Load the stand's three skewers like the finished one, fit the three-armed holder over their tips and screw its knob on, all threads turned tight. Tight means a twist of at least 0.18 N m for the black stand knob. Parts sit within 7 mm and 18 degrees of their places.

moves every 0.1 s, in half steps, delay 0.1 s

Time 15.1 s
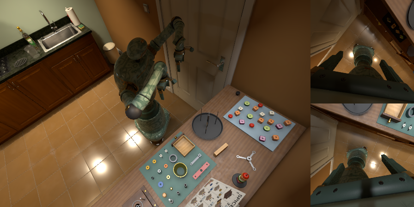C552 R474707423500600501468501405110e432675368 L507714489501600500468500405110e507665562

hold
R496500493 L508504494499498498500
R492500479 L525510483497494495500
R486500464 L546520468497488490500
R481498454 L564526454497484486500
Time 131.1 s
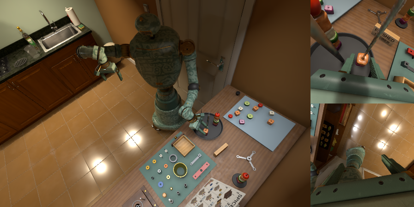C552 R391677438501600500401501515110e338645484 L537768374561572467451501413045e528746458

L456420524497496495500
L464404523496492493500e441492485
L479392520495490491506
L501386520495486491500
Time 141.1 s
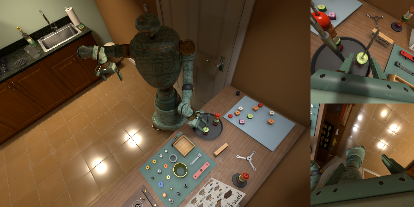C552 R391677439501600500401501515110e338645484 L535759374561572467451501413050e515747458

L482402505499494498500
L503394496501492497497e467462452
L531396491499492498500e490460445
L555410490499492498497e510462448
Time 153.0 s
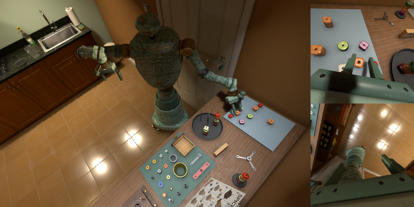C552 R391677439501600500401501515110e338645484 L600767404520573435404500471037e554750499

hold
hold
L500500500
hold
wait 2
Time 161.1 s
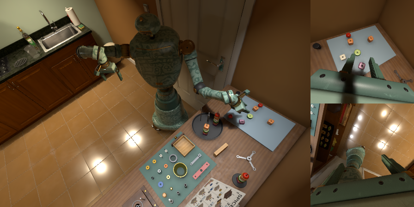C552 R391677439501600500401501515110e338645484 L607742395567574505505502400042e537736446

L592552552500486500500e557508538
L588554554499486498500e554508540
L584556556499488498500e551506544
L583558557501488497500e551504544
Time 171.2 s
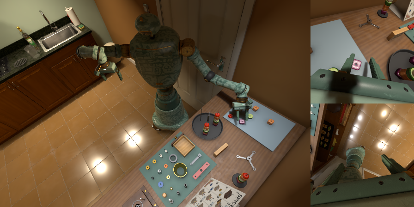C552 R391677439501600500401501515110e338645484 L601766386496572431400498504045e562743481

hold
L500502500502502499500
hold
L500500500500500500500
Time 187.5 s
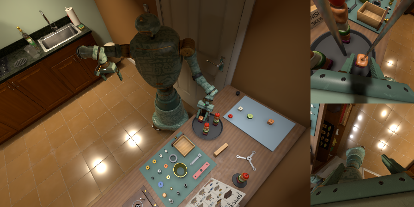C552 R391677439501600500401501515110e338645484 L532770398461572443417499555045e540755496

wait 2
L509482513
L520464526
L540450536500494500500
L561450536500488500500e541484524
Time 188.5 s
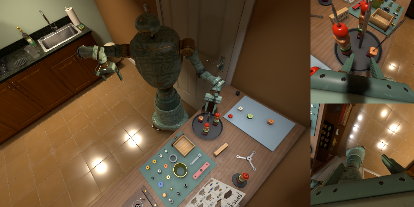C552 R391677439501600500401501515110e338645484 L549760405469573439411499545045e551751501

L622508485502464499500e517494480
L622510485502464499500e519492475
L620512484502466499500e519492470
L622512483499470498500e521490467
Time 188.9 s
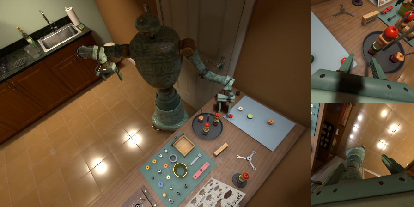C552 R391677439501600500401501515110e338645484 L577761402486574434402498518051e555750497

L622516483499472498500e522486464
L619518487499474498500e527482464
L614520487497480499500e528478463
L605522490497484499500e529478465
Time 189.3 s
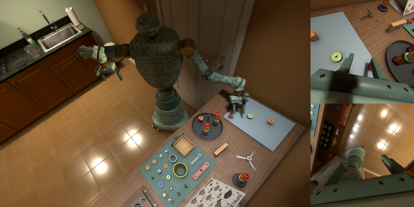C552 R391677439501600500401501515110e338645484 L602764399500574433400498499051e560746490

L581518492497490499500
L558512495498494496500
L530506498
L511504499499498498500
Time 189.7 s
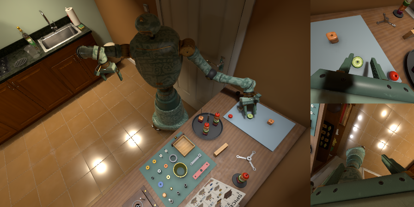C552 R391677438501600500401501515110e338645484 L619768397505573431400498492051e566742484

hold
L500500500
hold
hold
L498510501
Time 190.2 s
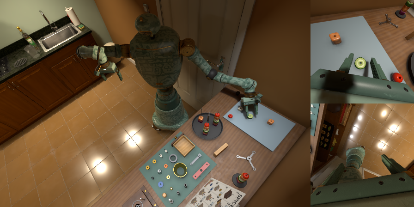C552 R391677439501600500401501515110e338645484 L621769397506572431400499491051e566742484

L498522501
L500528500
L500526500
L500524500
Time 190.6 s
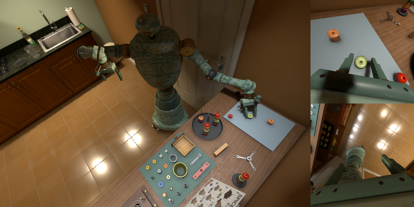C552 R391677439501600500401501515110e338645484 L620773397506572431400499491051e565742484

L500520500500500500497
L500514500
hold
L501502502500500500496
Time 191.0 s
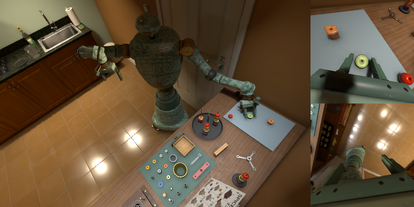C552 R391677439501600500401501515110e338645484 L620777397506572431400499491051e565743484

L501500502500500500497
hold
L500498500500500500497
hold
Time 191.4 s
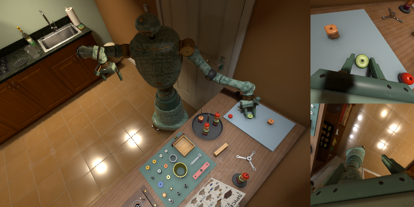C552 R391677439501600500401501515110e338645484 L620777397506572431400499491045e565743484

L500498500500500500497
hold
L500500500500500500497
hold
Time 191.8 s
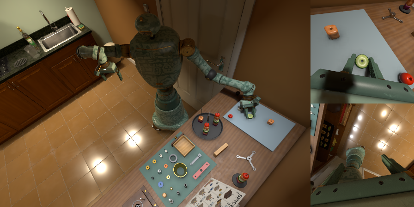C552 R391677439501600500401501515110e338645484 L620777397506572431400499491037e565743484

L498496501500500500497
L498476501
L496452500
L480426497e504496500
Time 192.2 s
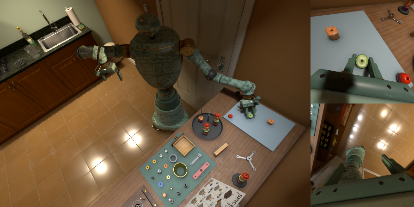C552 R391677438501600500401501515110e338645484 L620774397506572431400499491036e565743484

L459412489502502499500e502498499
L436408483503502501500e501500497
L419414483503504501500e501500497
L410422483501506502500e500498496
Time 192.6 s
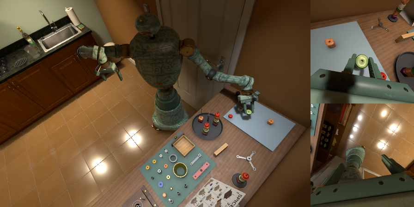C552 R391678439501600500401501515110e338645484 L611756395506573432400499491036e566742484

L406424483500510500500e503494492
L403428486498516501500e507492492
L398432489498520501500e512490492
L392440494496526502500e513490495
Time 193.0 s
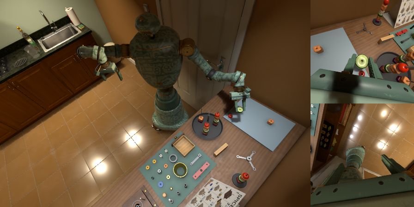C552 R391677439501600500401501515110e338645484 L592741391501573432400500499036e566741483

L384448501496532502500e513490495
L380460507496538502500e511492499
L376470511496540502500e508494498
L374478517498542501500e505494497
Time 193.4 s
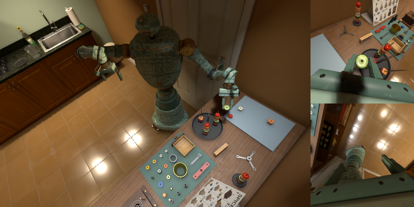C552 R391677439501600500401501515110e338645484 L568731391485571431402500521036e568740482

L376486520501540502500e504496496
L378492521501538502500e502494490
L389496520503534501500e502496486
L410496517503526501500e501494484
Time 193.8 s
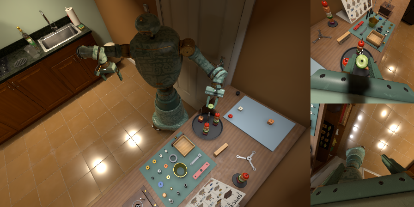C552 R391677439501600500401501515110e338645484 L543728395467571438411499546036e569739481

L437498512503518501500e502494486
L468498507
L488498504500504500500
hold
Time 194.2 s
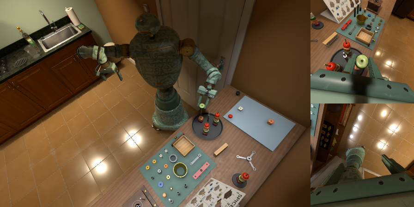C552 R391678439501600500401501515110e338645484 L532728397461572442416499555036e569738479

hold
hold
L500510500
L500522500
L499528503
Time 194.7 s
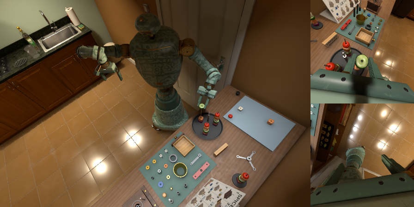C552 R391677439501600500401501515110e338645484 L532729397461572442417499555036e569738479

L501530502
L500544500e462532522
L500564500e446542530
L500584500e433546541
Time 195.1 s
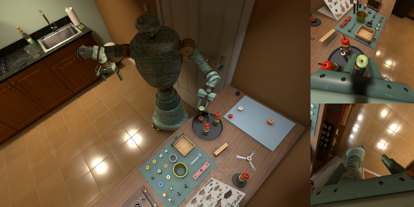C552 R391677439501600500401501515110e338645484 L532738397461572443417499555036e564743483

L501594502e429542545
L501594502e434534542
L501584502e446524534
L501560502
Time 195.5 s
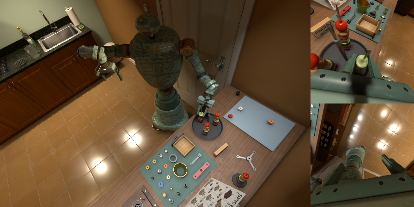C552 R391677439501600500401501515110e338645484 L532757398461572443417499556036e550751491

L501538502499498498514
L500518500
L500506500500500500500
hold
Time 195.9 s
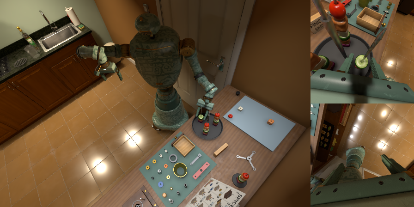C552 R391677439501600500401501515110e338645484 L532764398461572442417500555050e544754495

hold
hold
L506484512
L515468526
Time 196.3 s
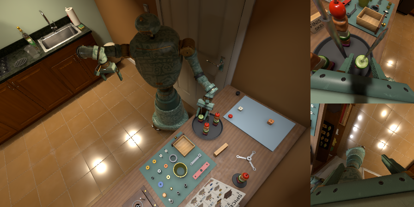C552 R391677439501600500401501515110e338645484 L532764398461572443417499556050e544754495

L527456536500494500500e531490520
L537456537500488500500e526492525
L550472528502476499500e512494528
L564492519502468499497e496500527
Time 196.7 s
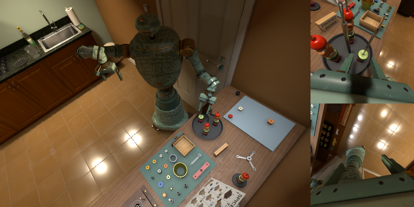C552 R391677439501600500401501515110e338645484 L539756405465572440413500550050e550752499

L575506511500464500500e485504523
L580512511500462500497e483506520
L583512509500462500500e482504514
L583514509500462500497e482504509
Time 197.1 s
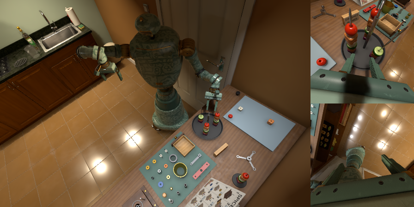C552 R391677439501600500401501515110e338645484 L554757407482573434403499526044e548752504

L583516509500464500500e483504506
L584518511500464500500e485506501
L586516510499462498500e487506496
L586516510499462498500e489504492
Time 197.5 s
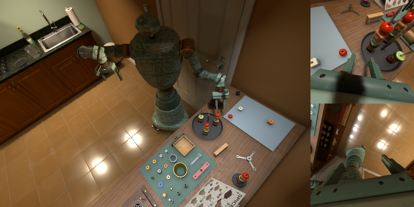C552 R391678439501600500401501515110e338645484 L572761410499573431400499500041e545753505

L589516511500462500500e492502488
L589518511500462500500e494502483
L587518512500462500500e495504480
L585516513499462498500
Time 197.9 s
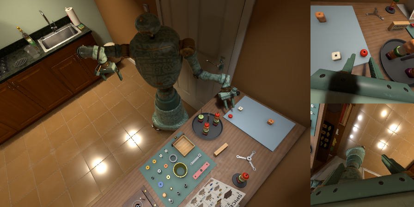C552 R391677439501600500401501515110e338645484 L590765412518573434404499473041e543754503

L582514512499464498500
L575514511499466498500
L558510509499474498500
L538506505500482500500
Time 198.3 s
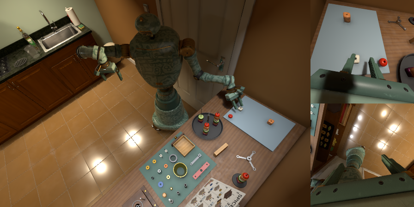C552 R391677439501600500401501515110e338645484 L604768414532573439412499453041e544754499

L520502503
L507500501502496499500
hold
L500500500
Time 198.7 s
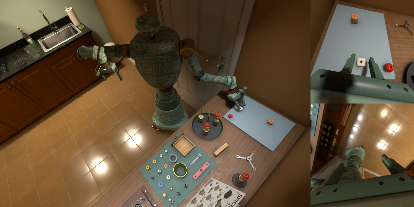C552 R391677439501600500401501515110e338645484 L610768415537573443416500446041e544754497

hold
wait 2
L498514501
L497530499
L500536500
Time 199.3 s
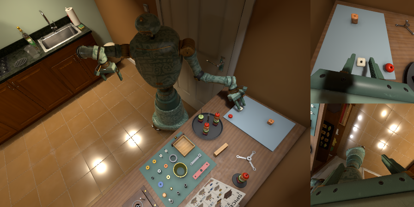C552 R391677439501600500401501515110e338645484 L610770415537573443416500446041e544754497

L500530500500500500497
L500518500
L500508500500500500497
hold
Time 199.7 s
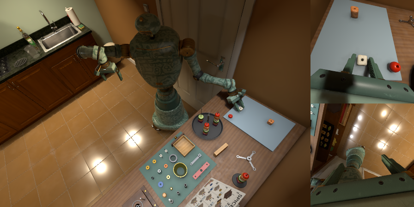C552 R391677439501600500401501515110e338645484 L609776415537573443416500446038e543754498

L500500500498500501497
hold
L501500502500500500497
hold
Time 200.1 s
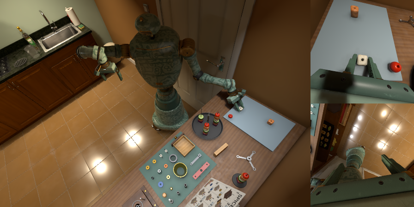C552 R391677439501600500401501515110e338645484 L609776415537573442416500446032e542754499

L500498500499500498497
hold
L500498500500500500500
L500500500500500500497
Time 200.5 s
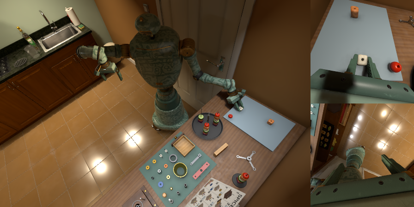C552 R391677439501600500401501515110e338645484 L609776415538572442416500446027e542754499

L500496500
L498480501
L498456501
L490436498503506501500
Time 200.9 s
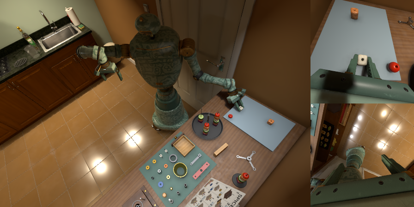C552 R391677439501600500401501515110e338645484 L609774415538572442416500446026e543754499

L478424493503514501500e524492481
L457428486503524501500e523492484
L435438479503534501500e521492492
L423448476501538502500e520492495
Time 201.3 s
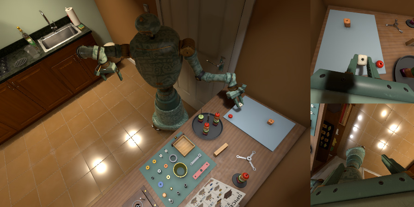C552 R391677439501600500401501515110e338645484 L605761413532573440412500453026e546753496

L418450476501538502500e521492494
L414452476501538502500e522492491
L414454476501538502500e526490489
L411456475500538500500e529486487
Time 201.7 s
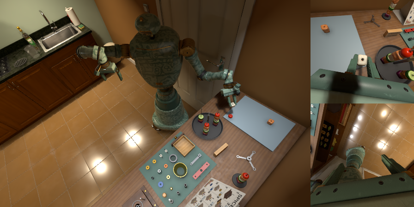C552 R391677439501600500401501515110e338645484 L589750408515574434402500478026e551751494

L412456477500538500500e530484485
L411458480500540500500e533482481
L408458482501540502500e536480477
L407460480499540503500e537478475
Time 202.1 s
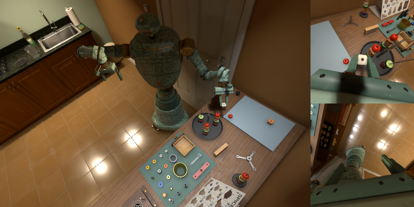C552 R391677439501600500401501515110e338645484 L571741404497574433400500504026e557748491

L408460482499538503500e534476469
L409462483498538501500e529476465
L408464486498538501500e526476462
L411470489499536503500e517480462
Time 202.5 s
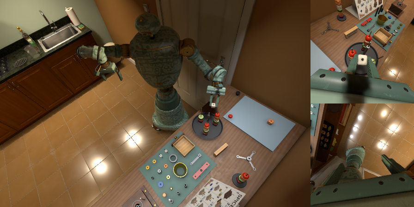C552 R391677439501600500401501515110e338645484 L550731399477573436406500534026e563744485

L416476493499534503500e509484464
L434486498499526503500e503492474
L453492501497518504500
L476496501499510503500
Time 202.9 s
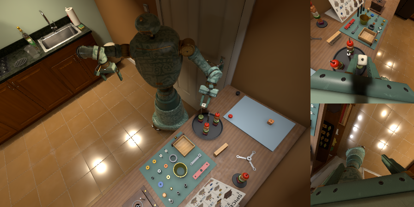C552 R391678439501600500401501515110e338645484 L535727398464573441414499551026e566740478

hold
L498498501500502500500
hold
hold
L500510500
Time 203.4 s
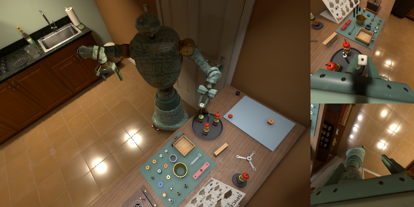C552 R391677439501600500401501515110e338645484 L532727398461572443417499556026e566740477

L501520502
L501526502
L501528502
L500538500e460530518
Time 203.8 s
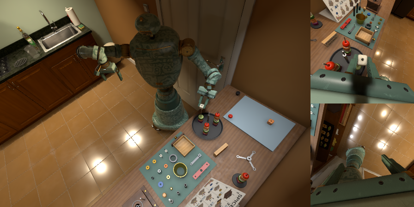C552 R391677439501600500401501515110e338645484 L532730398461572443417499556026e563742479

L500552500e446536523
L500572500e432542534
L502588499e427540542
L502586499e430534540
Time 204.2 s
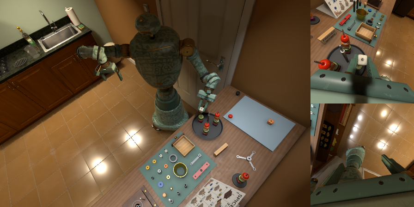C552 R391677439501600500401501515110e338645484 L532742398460572443417499556026e553749484

L501574502499498498500
L501554502
L501534502500500500514
L500516500
